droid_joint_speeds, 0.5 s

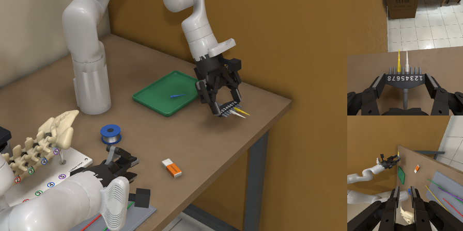R joints 7 45 1 104 -74 72 58, 467 -3 991, -16 90 -40, 7 -40 -91, 24. L joints -23 31 16 141 -112 33 154, 433 449 874, 50 -10 -86, -17 -98 2, 79. Camera 965 -546 1640, -47 66 -58, 83 56 -3

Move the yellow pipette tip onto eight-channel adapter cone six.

[0.00, 0.00, 0.00, 0.00, 0.00, 0.00, 0.00, 0.72, 0.10, 0.26, 0.13, 0.02, -0.37, 0.18, 0.26, 0.19]
